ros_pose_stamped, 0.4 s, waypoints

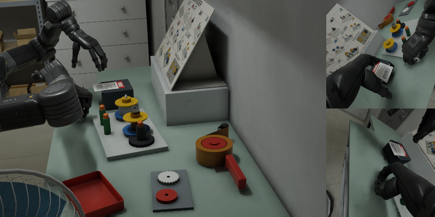R 402 62 884, 0 0 -100, 64 77 0, 26, tips 14 26 124, 23 67 125, 6 66 125, -10 43 56, -22 42 50. L 453 195 1020, 0 0 -100, -82 58 0, 96, tips 15 12 123, 21 -106 124, 4 -106 125, -13 -107 122, -28 -104 102. Base. Camera 442 -1449 1537, 16 90 -40, 98 -19 -4
right_pose: {position: {x: 0.4023, y: 0.0617, z: 0.8835}, orientation: {x: 0.339, y: 0.941, z: -0.001, w: 0.000}}
right_gripper: {position: 0.0259}
right_thumb: {thumb_x: 0.0142, thumb_y: 0.0258, thumb_z: 0.1242}
right_index: {index_x: 0.0232, index_y: 0.0671, index_z: 0.1249}
right_middle: {middle_x: 0.0057, middle_y: 0.0663, middle_z: 0.1255}
right_ring: {ring_x: -0.0101, ring_y: 0.0433, ring_z: 0.0556}
right_little: {little_x: -0.0218, little_y: 0.0419, little_z: 0.0505}
left_pose: {position: {x: 0.4531, y: 0.1950, z: 1.0197}, orientation: {x: -0.459, y: 0.889, z: 0.000, w: 0.001}}
left_gripper: {position: 0.0960}
left_thumb: {thumb_x: 0.0150, thumb_y: 0.0120, thumb_z: 0.1231}
left_index: {index_x: 0.0211, index_y: -0.1056, index_z: 0.1242}
left_middle: {middle_x: 0.0040, middle_y: -0.1062, middle_z: 0.1253}
left_ring: {ring_x: -0.0125, ring_y: -0.1069, ring_z: 0.1215}
left_little: {little_x: -0.0281, little_y: -0.1044, little_z: 0.1022}
base: {forward: 0.0000, left: 0.0000, turn_left: 0.000}

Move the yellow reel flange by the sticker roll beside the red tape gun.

right_pose: {position: {x: 0.4355, y: 0.0527, z: 0.9278}, orientation: {x: 0.416, y: 0.909, z: -0.002, w: 0.000}}
right_gripper: {position: 0.0399}
right_thumb: {thumb_x: 0.0152, thumb_y: 0.0195, thumb_z: 0.1242}
right_index: {index_x: 0.0232, index_y: 0.0741, index_z: 0.1249}
right_middle: {middle_x: 0.0057, middle_y: 0.0743, middle_z: 0.1255}
right_ring: {ring_x: -0.0100, ring_y: 0.0413, ring_z: 0.0606}
right_little: {little_x: -0.0218, little_y: 0.0395, little_z: 0.0545}
left_pose: {position: {x: 0.4531, y: 0.1952, z: 1.0197}, orientation: {x: -0.459, y: 0.889, z: 0.000, w: 0.001}}
base: {forward: -0.0001, left: 0.0001, turn_left: 0.000}
